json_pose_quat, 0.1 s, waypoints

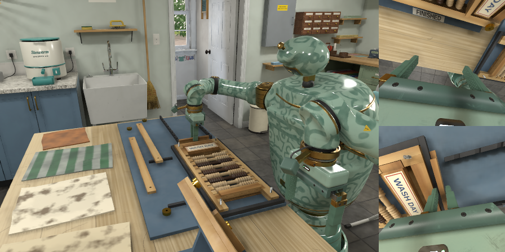R 419 -311 925, 1 0 -100, -1 -100 0, 20. L 415 378 1040, 0 0 -100, 0 -100 0, 110. Base. Camera 803 748 1420, -30 -88 -37, -94 33 -1
{"right": {"position": [0.419, -0.311, 0.925], "rotation": [0.001, 1.000, -0.005, 0.004], "gripper": 0.020}, "left": {"position": [0.415, 0.378, 1.040], "rotation": [0.002, 1.000, -0.001, -0.001], "gripper": 0.110}, "base": [0.000, 0.000, 0.000]}

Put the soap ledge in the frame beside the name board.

{"right": {"position": [0.418, -0.310, 0.925], "rotation": [0.001, 1.000, 0.000, 0.002], "gripper": 0.000}, "left": {"position": [0.416, 0.378, 1.039], "rotation": [0.000, 1.000, -0.001, 0.000]}, "base": [0.000, 0.001, -0.001]}
